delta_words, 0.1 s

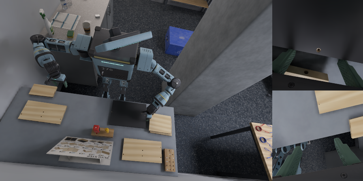R -462 981 543, -1 100 -8, -100 0 10, 70. L 313 1282 420, 1 100 0, 7 0 100, 90. Base. Camera 2058, 13 87 48, 99 -15 0

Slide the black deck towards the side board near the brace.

R right 0 L left 24 down 1 away 1 B500500500
